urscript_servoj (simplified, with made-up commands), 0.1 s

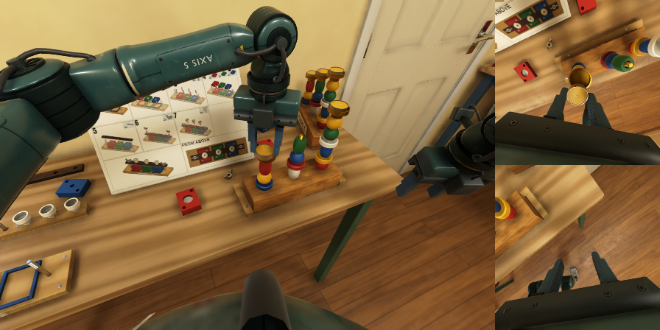R joints 97 75 -99 121 -100 78 47, 425 -322 142, 25 0 -97, 1 -100 1, 53. L joints 92 10 -81 80 -90 98 59, 478 -12 197, 0 -2 -100, -19 -98 2, 37. Torso joints 422. Base. Camera 111 4 504, 71 4 -70, 5 -100 0
right: servoj([1.6943, 1.3048, -1.7214, 2.1087, -1.7468, 1.3554, 0.8195])
right: rq_move(132)
left: servoj([1.5978, 0.1737, -1.4210, 1.3968, -1.5678, 1.7118, 1.0330])
left: rq_move(169)
set_torso([0.422])
set_base([0.000, 0.000, 0.0000])

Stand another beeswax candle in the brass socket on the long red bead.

left: servoj([1.5981, 0.1709, -1.4213, 1.3837, -1.5694, 1.7103, 1.0238])
left: rq_move(174)
set_base([0.000, 0.000, 0.0001])
